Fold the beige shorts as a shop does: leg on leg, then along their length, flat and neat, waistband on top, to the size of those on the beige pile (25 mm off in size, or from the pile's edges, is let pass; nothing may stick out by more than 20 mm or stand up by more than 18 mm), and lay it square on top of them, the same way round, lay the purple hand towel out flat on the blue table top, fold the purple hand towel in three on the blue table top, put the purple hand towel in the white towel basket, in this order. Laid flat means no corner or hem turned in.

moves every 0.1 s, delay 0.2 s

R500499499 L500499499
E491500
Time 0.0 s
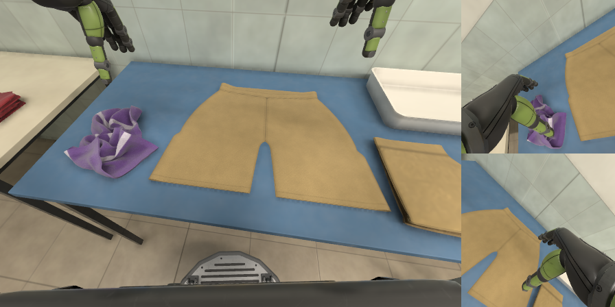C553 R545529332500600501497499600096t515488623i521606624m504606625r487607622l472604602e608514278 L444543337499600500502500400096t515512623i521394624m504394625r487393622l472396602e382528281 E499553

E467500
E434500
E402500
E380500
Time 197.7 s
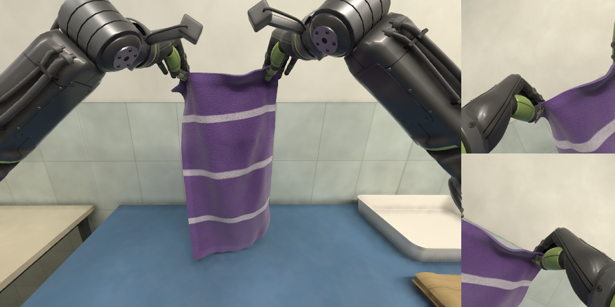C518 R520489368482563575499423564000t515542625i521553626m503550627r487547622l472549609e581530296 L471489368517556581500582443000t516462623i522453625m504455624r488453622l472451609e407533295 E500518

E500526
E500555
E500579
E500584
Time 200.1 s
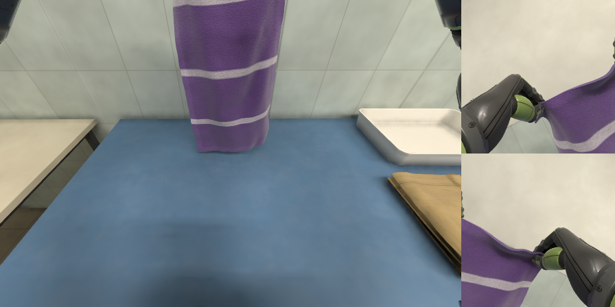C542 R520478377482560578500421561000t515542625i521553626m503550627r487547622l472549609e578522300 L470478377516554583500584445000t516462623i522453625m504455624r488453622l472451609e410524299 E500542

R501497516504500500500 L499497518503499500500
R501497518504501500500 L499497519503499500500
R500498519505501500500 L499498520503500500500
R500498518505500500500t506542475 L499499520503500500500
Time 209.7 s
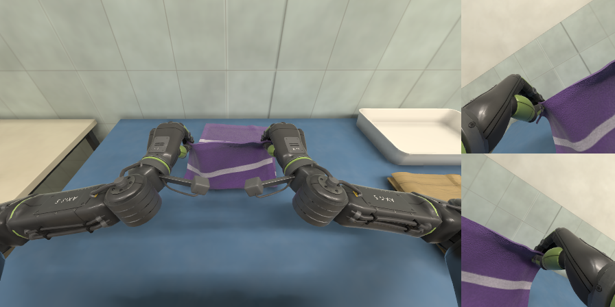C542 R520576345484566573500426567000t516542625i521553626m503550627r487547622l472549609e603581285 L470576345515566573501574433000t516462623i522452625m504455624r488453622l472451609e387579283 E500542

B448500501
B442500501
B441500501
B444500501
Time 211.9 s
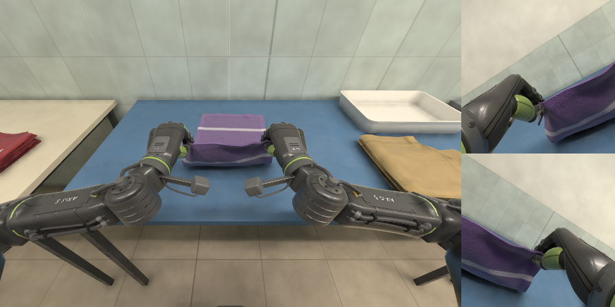C542 R520576345484566574500425567000t516542625i521553626m503550627r487547622l472549609e603581287 L470576345515566573501574433000t516462623i522452625m504455624r488453622l472451609e387579285 E500542

R500503497 L500503497
R500505495499500500500 L500505495499500500500
R500508494 L500508494
R500510493498500500500 L500511493499500500500
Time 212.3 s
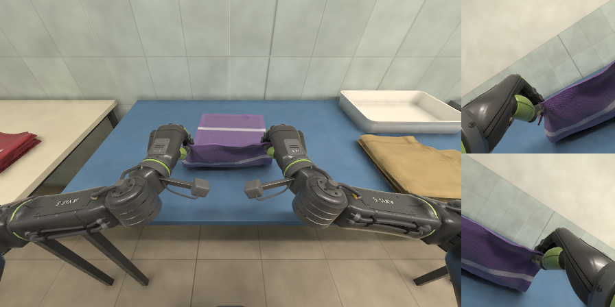C542 R520577344484566573500426567000t516542625i521553626m503550627r487547622l472549609e603582287 L470577344515567573501574433000t516462623i522452625m504455624r488453622l472451609e387580284 E500542

R500512492 L501513492498500500500
R500514491498500500500 L500514491498500500500
R501516490498500500500 L500515491498500500500
R500515490498500500500 L500515491498500500500
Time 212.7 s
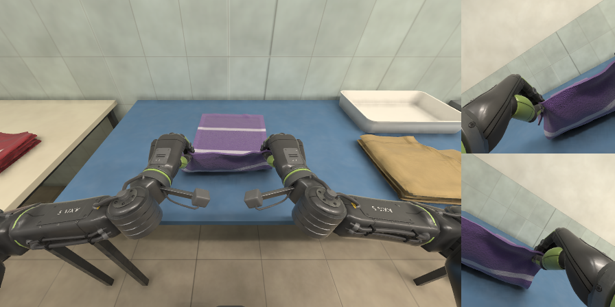C542 R520583341484568571500428569000t516542625i521553626m503550627r487547622l472549609e604585285 L470583341515568571501572431000t516461623i522452625m504455624r488453622l472451609e386584282 E500542

R500515491498500500500e501505496 L501515491498501501500
R500515491498500500500e501504496 L501516491498501501500e498504495
R501515491498500500500 L500515491498500500500e498504495
R501515491498500500500 L500515491e499506494
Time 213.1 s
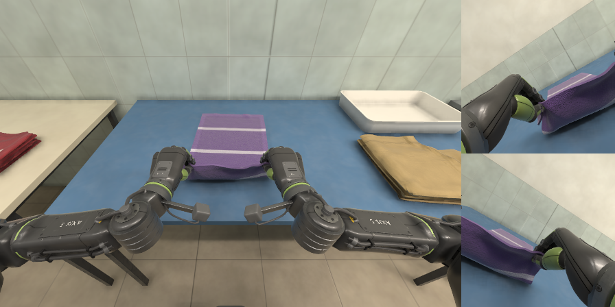C542 R521590338484570569500430571000t516542625i521553626m503550627r487547622l472549609e604588282 L470591337515570569500570429000t516461623i522452625m504455624r488453622l472451609e386586280 E500542

R501516491498500499500 L501516491498500500500
R502516491 L502516492498500500500
R503516491498500500500 L503516492498500500500
R504515491 L504515492
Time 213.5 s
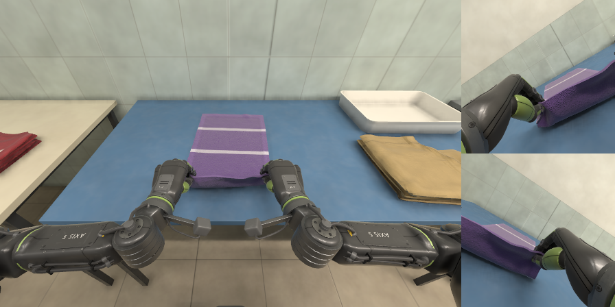C542 R521598334485572568500431573000t516542625i521553626m503550627r487547622l472549609e605591279 L470598334516572567500568427000t516461623i522452625m504455624r488453622l472451609e386590277 E500542

R506514492498500500500 L506514492498500500500
R508513492 L508513492
R509511492498500500500 L509511492499500500500
R510510493 L510510493499500500500
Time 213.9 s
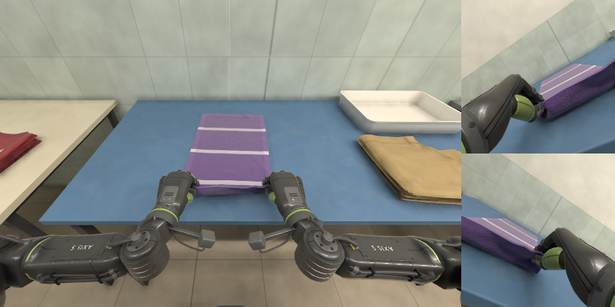C542 R524605330484574566500433575000t516542625i521553626m503550627r487547622l472549609e608593274 L473605330516574566500566425000t516461623i522452625m504455624r488453622l472451609e388595276 E500542

R509508494499500500500 L510508494498500500500e510507505
R508506496499501500500 L508506495e509505505
R506505497 L506504497e507505503
R505504498499500500500 L505504498499500500500e505504502
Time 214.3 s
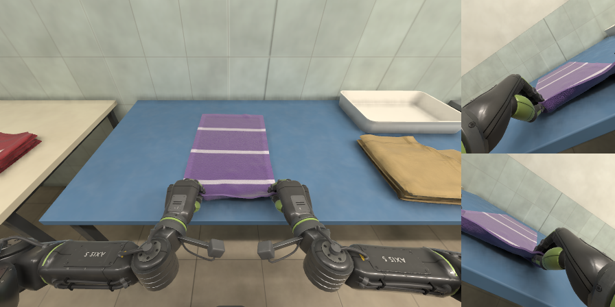C542 R528609328485575565500435576000t516542625i521553626m503550627r487547622l472549609e612592269 L477609328516575564500565424000t516461623i522452625m504455624r488453622l472451609e392598278 E500542

R504502499 L503502498
L502501498
R501500499
L500500500
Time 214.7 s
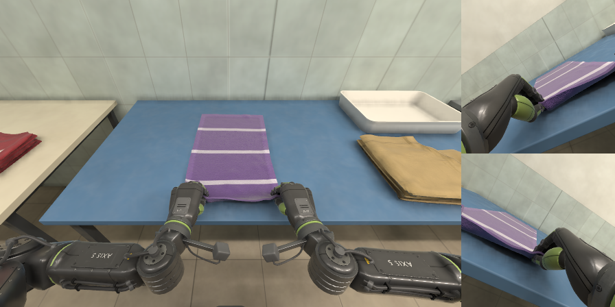C542 R529610327484575564500435576000t516542625i521553626m503550627r487547622l472549609e613591267 L479610327516576564500564424000t516461623i522452625m504455624r488453622l472451609e394600278 E500542

hold
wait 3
L499500501
hold
hold
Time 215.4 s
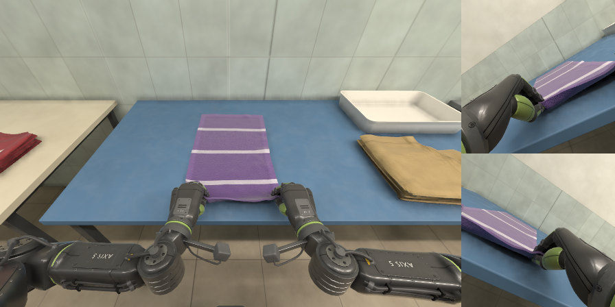C542 R529610327485575564500435576000t516542625i521553626m503550627r487547622l472549609e613591267 L479610327516576564500564423000t516461623i522452625m504455624r488453622l472451609e394599278 E500542

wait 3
R500499499e500496502 L500500500
Re500493500 L500501500e500496498
Re500492498 Le499492496
Re499491496 Le499490495
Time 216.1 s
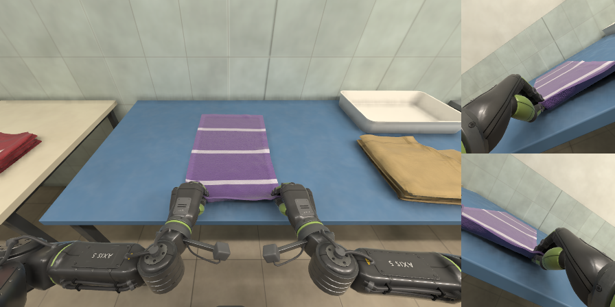C542 R529611327485575564500435576000t516542625i521553626m503550627r487547622l472549609e613590267 L479611327516576564500564424000t516461623i522452625m504455624r488453622l472451609e394599278 E500542

Re499489496 Le499488494
Re498487496 Le499486493
Re498487496 Le499486493
Re498487496 Le500486494
